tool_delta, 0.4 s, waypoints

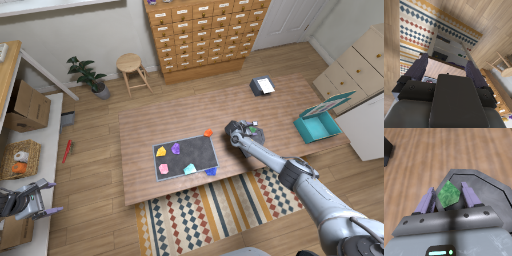R 373 862 374, 74 62 24, 31 1 -95, 63. L -552 663 -9, 3 99 11, -52 -8 85, 94. Head -13 66. Camera 1757, 0 91 41, 100 0 0

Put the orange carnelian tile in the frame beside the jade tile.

R519499484 L500500500500500500500
